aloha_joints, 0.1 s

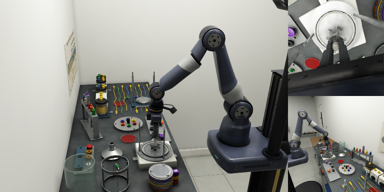R joints 8 30 101 1 48 0, 446 -49 999, 1 1 -100, 14 99 1, 15. Torso joints 582. Base. Camera 674 1135 1713, -13 -91 -39, -99 14 0
[0.132, 0.529, 1.768, 0.010, 0.839, 0.001, 0.14, 0.582, 0.000, 0.000, 0.000]

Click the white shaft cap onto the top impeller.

[0.133, 0.534, 1.771, 0.012, 0.840, -0.002, 0.00, 0.581, 0.000, 0.000, 0.000]
